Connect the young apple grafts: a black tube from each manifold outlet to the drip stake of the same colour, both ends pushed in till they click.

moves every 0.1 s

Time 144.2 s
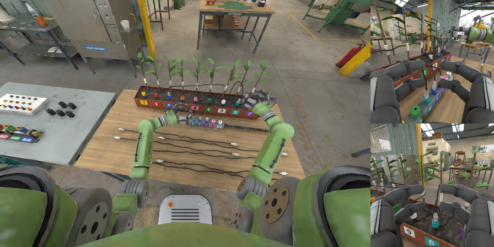C555 R592614383471496596596499529025t518480630i518520631m482520631r482480631e565630261 L508633368589499546546498411024t518520630i518480630m482480630r482520631e452637262 E500555

R486463492494489489500 L490440505503499504500
R481481491492486486500 L479445511505498507500
R479496487491484485500 L465457518508497512500
R480503481492483485500 L454472522509496517500
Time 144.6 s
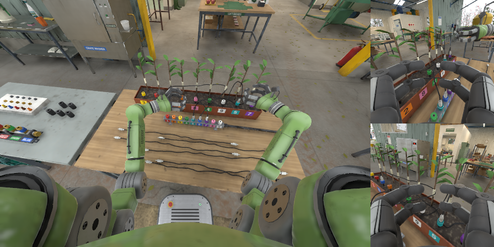C555 R584608378454514588587485547025t518480630i518520631m482520631r482480631e568625265 L498613374587507549548512413024t518520630i518480630m482480630r482520631e450632269 E500555

R483509476493482485500 L446488522509496520500
R486512472493482484500 L443499519508497520500
R491514469494483484500 L443509515507497522500
R494516468494483483500 L444516512505497524500
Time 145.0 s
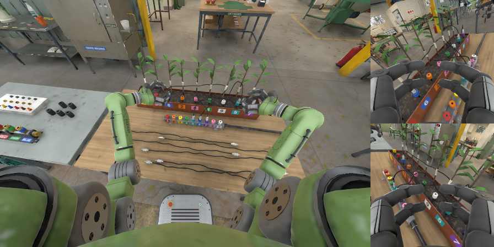C555 R580614366441534573568473568025t518480630i518520631m482520631r482480631e570622265 L474615382579527555544536418024t518520630i518480630m482480630r482520631e444627278 E500555

R497519469494484482500 L446522507502498525500
R500522471493485482500 L448528503500499525500
R502527474492487482500 L451534499498499525500
R502531477491488481500 L454537495496500526500
